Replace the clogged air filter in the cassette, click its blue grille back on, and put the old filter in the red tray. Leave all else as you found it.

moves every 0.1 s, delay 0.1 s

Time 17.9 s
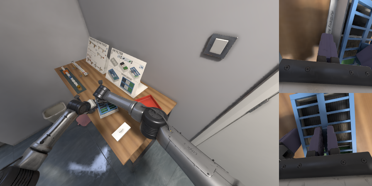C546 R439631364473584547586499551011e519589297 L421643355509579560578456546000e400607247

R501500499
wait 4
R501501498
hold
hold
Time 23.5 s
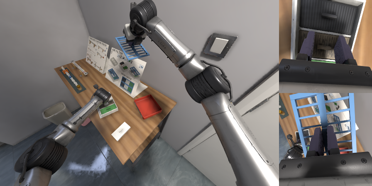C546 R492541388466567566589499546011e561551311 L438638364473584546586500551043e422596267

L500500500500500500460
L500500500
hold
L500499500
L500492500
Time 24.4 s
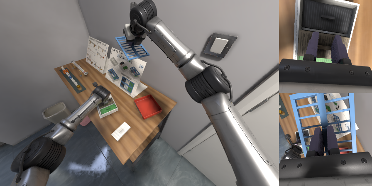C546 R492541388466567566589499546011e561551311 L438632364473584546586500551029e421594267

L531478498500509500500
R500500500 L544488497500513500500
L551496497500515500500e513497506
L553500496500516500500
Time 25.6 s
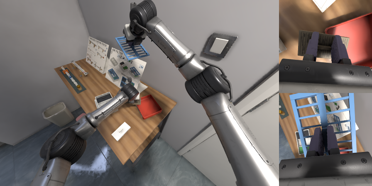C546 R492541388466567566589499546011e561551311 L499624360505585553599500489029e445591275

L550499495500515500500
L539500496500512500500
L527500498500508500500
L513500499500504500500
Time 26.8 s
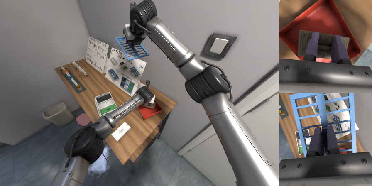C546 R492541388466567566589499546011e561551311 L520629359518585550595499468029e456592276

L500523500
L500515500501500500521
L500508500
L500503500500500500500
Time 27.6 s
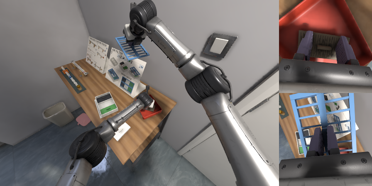C546 R492541388466567566589499546011e561551311 L520639359518584551595500468050e458598274

hold
L500491500
L500481500
L500470500
L498466499500499500530
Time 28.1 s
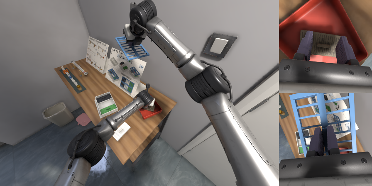C546 R492541388466567566589499546011e561551311 L520633358518584551595500468050e457596275

L490468491500493500500
L481477482500486500500
L471488473500480500500e466498497
L465496466500475500500e464501495
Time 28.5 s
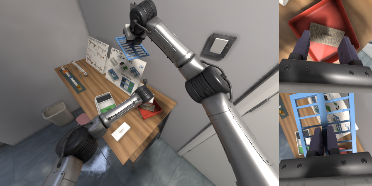C546 R492541388466567566589499546011e561551311 L515621353510584553598500481064e450591275

L462500463500472501500e467505493
L462501462500472501500
L462502462500472500500
L461502462500472500500
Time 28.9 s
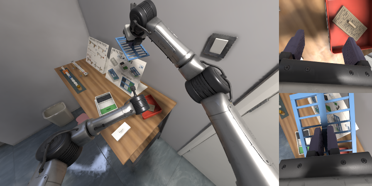C546 R492541388466567566589499546011e561551311 L499621337488584554598500521080e436593272

L460501461500471501500e475503491
L462501461500471501500e474490493
L465501464500473501500e476482495
L468500468500476501500e478480495
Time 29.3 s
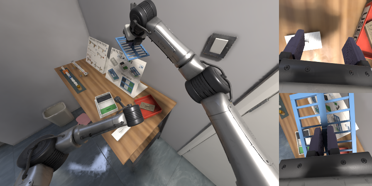C546 R492541388466567566589499546011e562551311 L481621319465583544578499563080e422591268

L476501476499483500500e483482496
L486501484499489500500e490486498
L494500492e497491500
L498500498
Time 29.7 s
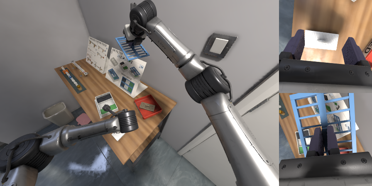C546 R492541388466567566589499546011e562551311 L474621311458583537566500575080e417586267

hold
hold
L500507501500499500464e501497501
L500516501e499492501
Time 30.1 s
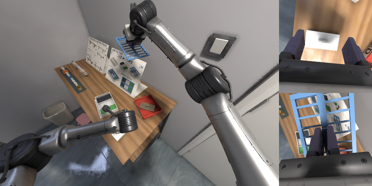C546 R492541388466567566589499546011e562551311 L474621311458583537565500576080e416585267

L499526502e501490502
L498532502e502499501
L499530501e503509500
L500523500e502512499
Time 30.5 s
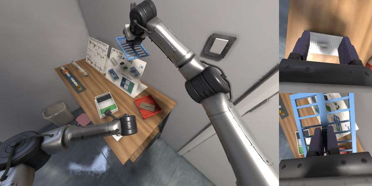C546 R492541388466567566589499546011e562551311 L473633312457583536565500576056e417583267

L500516500e501508499
L500510500
L500506500
hold
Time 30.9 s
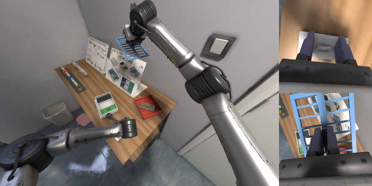C546 R492542388466567566589499546011e562551311 L473639312457583536565500576044e417587267

hold
L500500500
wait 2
L500500500500500500460
L500500500500500500460
L500500500500500500460
hold
L500500500500500500460
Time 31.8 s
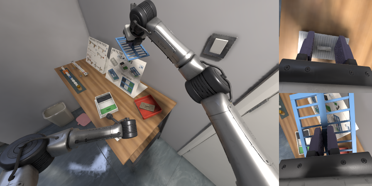C546 R492542388466567566589499546011e562551311 L473640312458583536565500576038e417587267

L500500500500500500467
hold
hold
L500495500
L500486500
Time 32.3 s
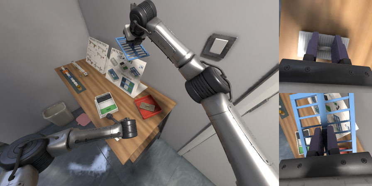C546 R492541388466567566589499546011e562551311 L473640312458583536565500576029e417587267

L499473502
L497461504500501500500e497463503
L490461514500502500500e495461501
L480472529500505500500e489473496
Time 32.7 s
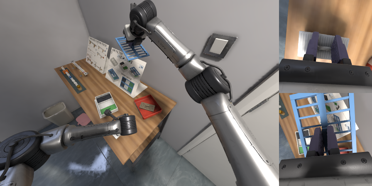C546 R492541388466567566589499546011e561551311 L473629313458583537566500576029e416579268

L474486540500507500500
L472494543500508500500
Re501499500 L471497545500508500500e493503496
L471500545501508500500e495507497
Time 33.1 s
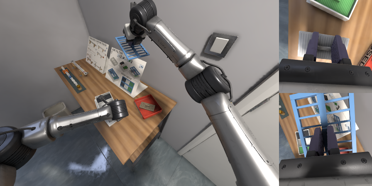C546 R492541388466567566589499546011e561550311 L463620327461583540572500569029e412570266

L470501545501508500500
L470501545501508500500
L471500545500508500500
L471500544501508500500
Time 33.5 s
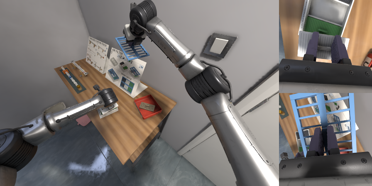C546 R492541388466567566589499546011e561551311 L450621347466583544579500561029e412573265

L475500539501507500500
L481501528501506500500
L490501517
L496501507
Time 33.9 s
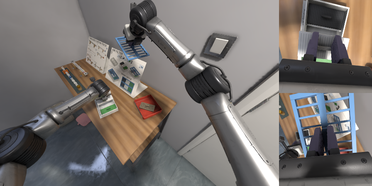C546 R492541388466567566589499546011e561551311 L439620363471583547585500552029e416575268

hold
hold
hold
L500507500
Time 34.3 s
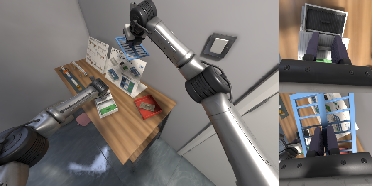C546 R492541388466567566589499546011e561551311 L438621365471583548586500552029e417575268

L500515500
L500523500500501501500
L500525500
L500522500
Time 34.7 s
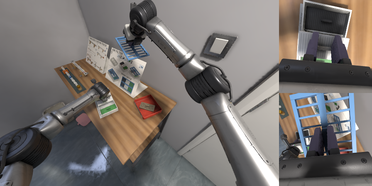C546 R492541388466567566589499546011e561551311 L438628365471583548586500551029e418578268

L500516500
L500513500e503504502
L500513500
L500512500
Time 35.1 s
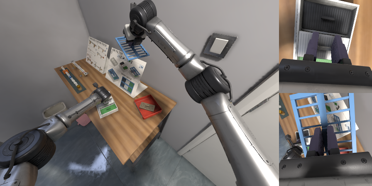C546 R492541388466567566589499546011e561551311 L438635365471583548586500551029e419582268

L500510500
L500506500
hold
hold
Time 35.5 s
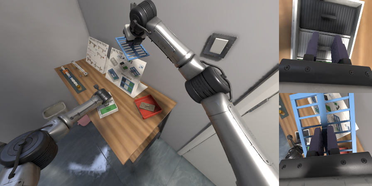C546 R492541388466567566589499546011e561551311 L438638365471583548586500551029e420584268

L500500500500500500514
hold
hold
hold
hold
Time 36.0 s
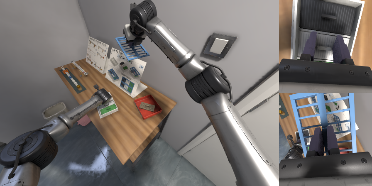C546 R492541388466567566589499546011e561551311 L438638365471583548586500551040e420584268

hold
R497503499 L500496500
R492510496499499500500 L500487500
R484520493498499499500 L499476499
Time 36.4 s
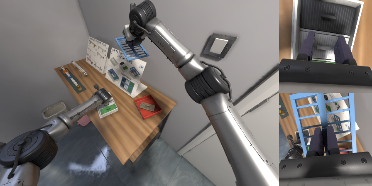C546 R491542387466567566589499546011e561551311 L438637365471583548586500551043e420584268

R476529489497499498500 L498466496
R470536486496499498500 L494465485499499500540
R469538486496499498500 L488473469498499499540
R468539485496499498500 L484483458498499499540e458484475
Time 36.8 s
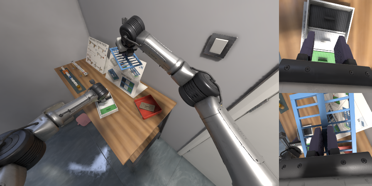C546 R481555382467571562588499547011e558557312 L436624360471583548586500551043e415577267

R468538485496499498500 L482488453498499499540
R469538486496499498500 L483491452498500498540
R470537486496499498500 L483491453498500498500
R470537486496499498500 L483491453497499499500
